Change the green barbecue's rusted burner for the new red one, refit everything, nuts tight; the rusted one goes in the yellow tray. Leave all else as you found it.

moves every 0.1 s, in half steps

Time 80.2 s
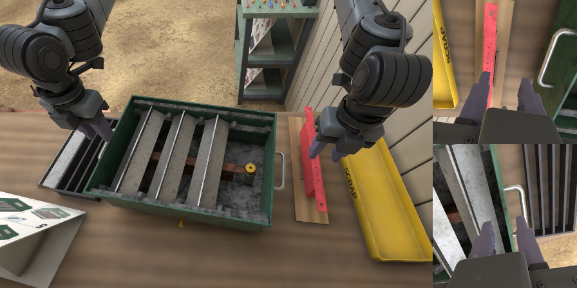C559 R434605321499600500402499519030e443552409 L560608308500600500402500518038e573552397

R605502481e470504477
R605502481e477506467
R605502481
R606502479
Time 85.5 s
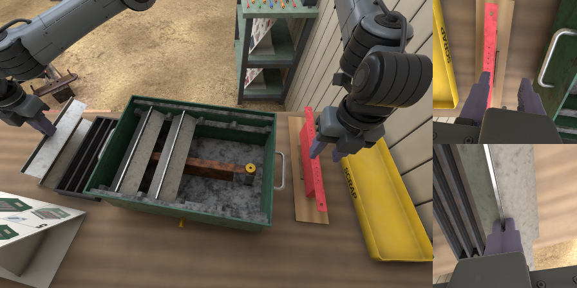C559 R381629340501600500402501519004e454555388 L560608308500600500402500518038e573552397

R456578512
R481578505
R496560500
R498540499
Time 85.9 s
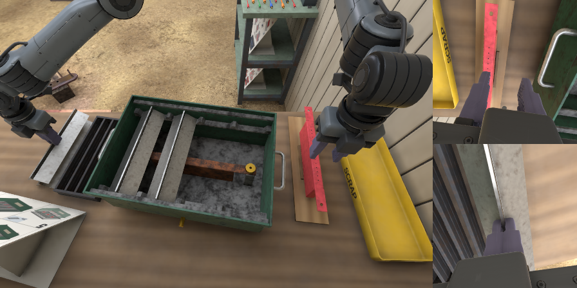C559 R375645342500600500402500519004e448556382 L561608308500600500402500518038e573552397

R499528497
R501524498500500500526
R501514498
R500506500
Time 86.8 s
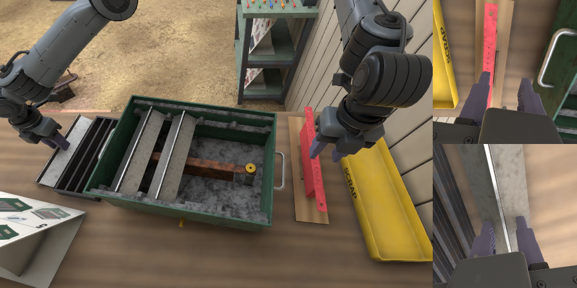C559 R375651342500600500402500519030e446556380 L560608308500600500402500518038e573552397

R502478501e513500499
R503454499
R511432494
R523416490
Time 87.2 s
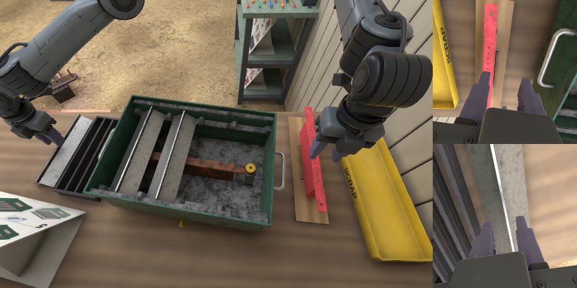C559 R376641341500600500402500519030e450556383 L560608307500600500402500518038e573552397

R543416479
R558422470
R564426466
R564428466
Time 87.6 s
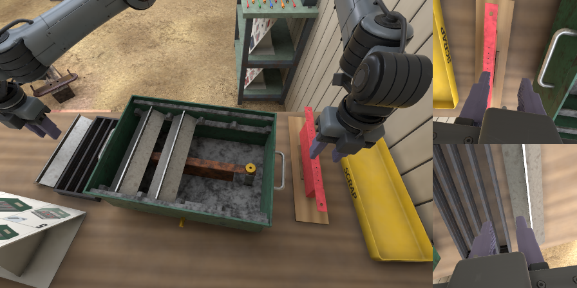C559 R386625336500600500402500519030e456555392 L560608307500600500402500518038e573552397

R570432466
R576438467
R585448468
R590460470
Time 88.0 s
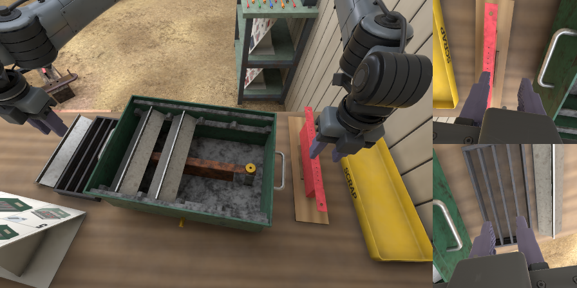C559 R402610328500600500402500519030e452554403 L560608308500600500402500518038e573552397

R598472473
R602484477
R603494480
R603500480
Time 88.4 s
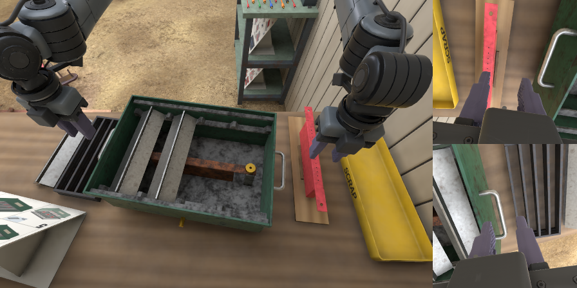C559 R426605322500600500402500519030e445553409 L560608308500600500402500518038e573552397

R605502481
R605502481
R603502480
R603504480
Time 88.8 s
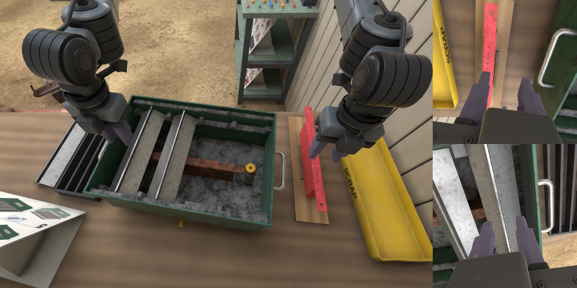C559 R449605318500600500402500519030e438553406 L560608308500600500402500518038e573552397

R601504481
R591502483
R570502488
R549502492
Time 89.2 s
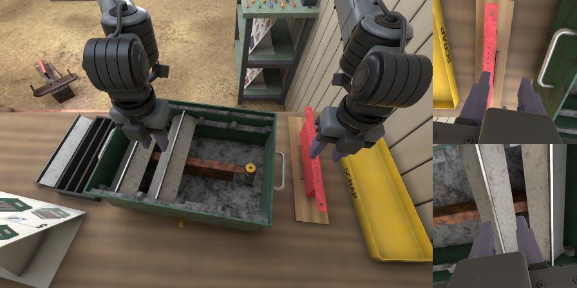C559 R469606314500600500402500519030e436554397 L560608307500600500402500518038e573552397

R525500497
R507500499
hold
hold
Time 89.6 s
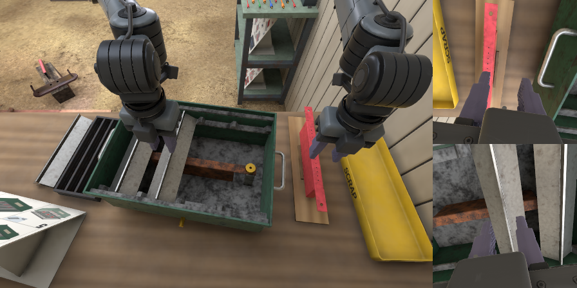C559 R472606313500600500402500519030e437555395 L560608308500600500402500519038e573552397

R502520512
R504540521
R505550526
R502550520
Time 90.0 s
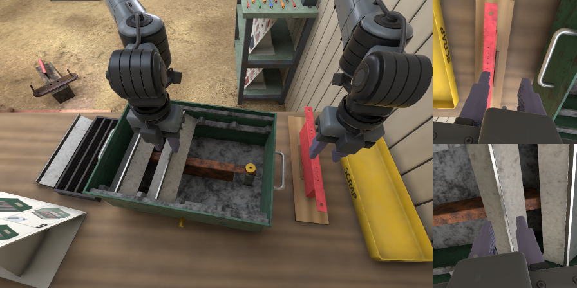C559 R472611316500600500402500519030e439554399 L560608308500600500402500518038e573552397

R501546513
R500536504499500502470
R500522500
hold
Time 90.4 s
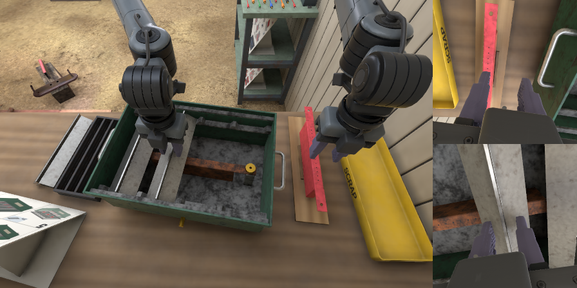C559 R473621319500600500402500519030e441554401 L560608308500600500402500518038e573552397

R500502500
hold
hold
hold
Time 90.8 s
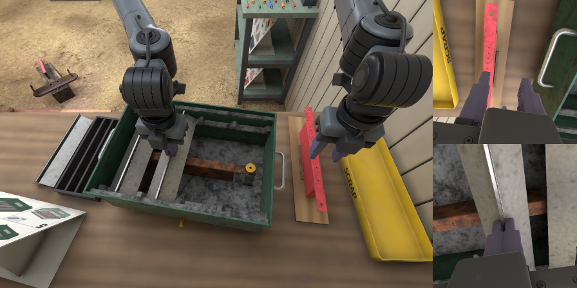C559 R473621319500600500402500519004e442554401 L560608308500600500402500518038e573552397

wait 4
Re498498510
Re495498511
hold
hold
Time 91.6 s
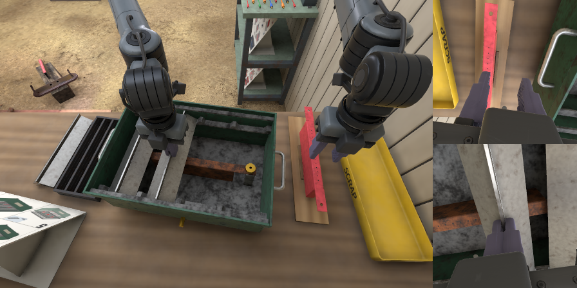C559 R473621319500600500402500519004e441554402 L560608308500600500402500518038e573552397

R499476502
R497450501e501498509
R487428501e508496516
R467420506e512496524
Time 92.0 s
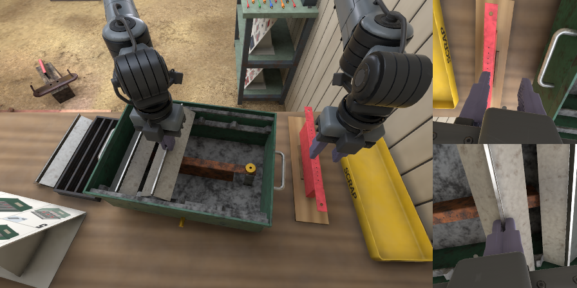C559 R471612319499600500402499518004e441553404 L560608307500600500402500518038e573552397

R436446513e517492537
R406480518e525490545
R394496521500500500500e533488542
R394498521
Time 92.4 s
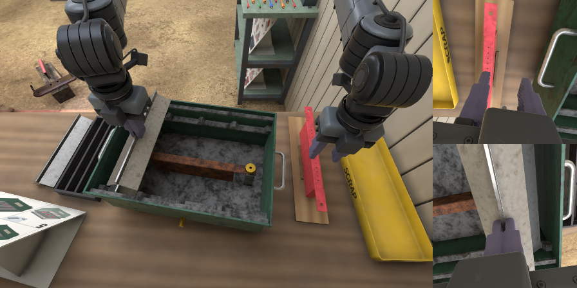C559 R453605323500600500402500518004e447551413 L560608308500600500402500519038e573552397

R392498521
R391498522
R391498522
R392498521
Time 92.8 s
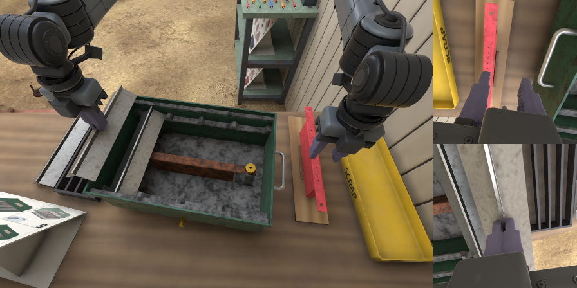C559 R429605328500600500402501518004e459550413 L560608308500600500402500518038e573552397

R392500521
R397510520
R418542520
R446574517
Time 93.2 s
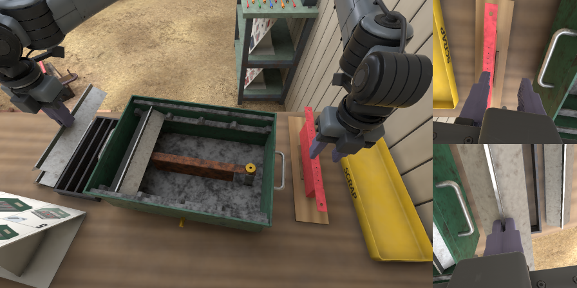C559 R408609333500600500402500518004e464552404 L560608307500600500402500518038e573552397

R473594513
R491602507
R497598501
R501588498
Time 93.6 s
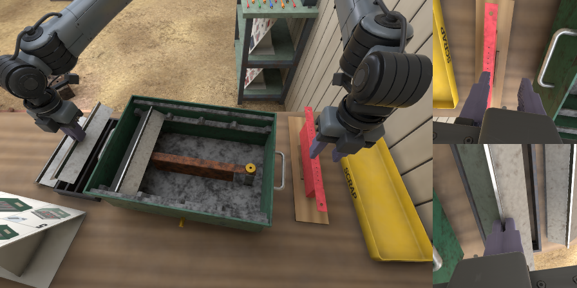C559 R404631336500600500402500518004e459553403 L560608308500600500402500518038e573552397

R501566498
R501544498
R499530497
R499524497500500500526
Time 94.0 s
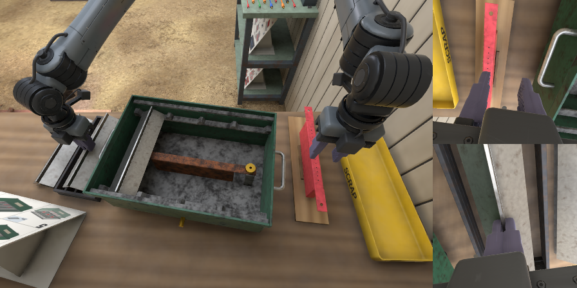C559 R404643335500600500402500518004e456554401 L560608308500600500402500518038e573552397

R500514500
R500504500
R500502500
hold
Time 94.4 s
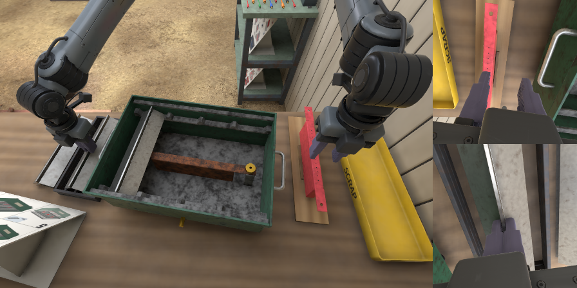C559 R404645335500600500402500519012e455554401 L560608308500600500402500518038e573552397

hold
hold
hold
R502480501
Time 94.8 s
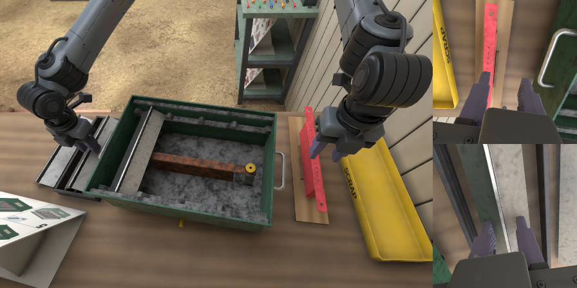C559 R404645335500600500402500518030e455554401 L560608308500600500402500518038e573552397

R502458501
R500436500
R498420499
R498410495
